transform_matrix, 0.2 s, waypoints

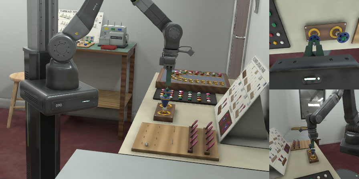R 351 367 119, 0 0 -100, 70 -71 0, 11. Base. Camera 1569 -739 538, -77 58 -27, 59 80 6
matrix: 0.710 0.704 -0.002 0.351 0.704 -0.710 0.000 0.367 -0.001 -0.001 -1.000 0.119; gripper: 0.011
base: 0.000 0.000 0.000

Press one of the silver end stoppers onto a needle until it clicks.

matrix: 0.710 0.705 -0.001 0.350 0.705 -0.710 0.000 0.367 -0.001 -0.001 -1.000 0.114; gripper: 0.000
